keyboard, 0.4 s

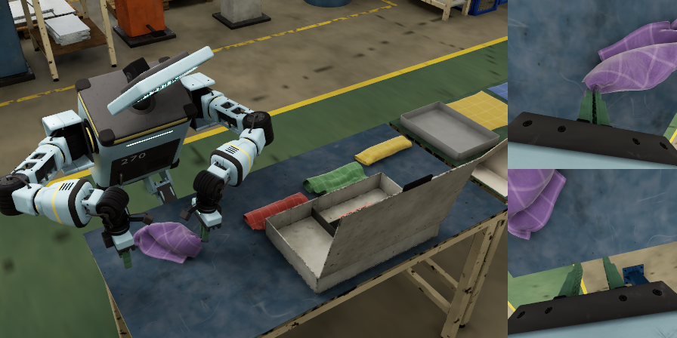R -380 1126 1057, 0 100 0, 50 0 -87, 38. L -167 1182 1206, -13 99 0, -51 -7 86, 3. Base. Camera 1272, -1 61 80, 100 1 0

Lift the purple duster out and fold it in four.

R> d31 f2 w14 L> d50 f31 s12 l4 z3
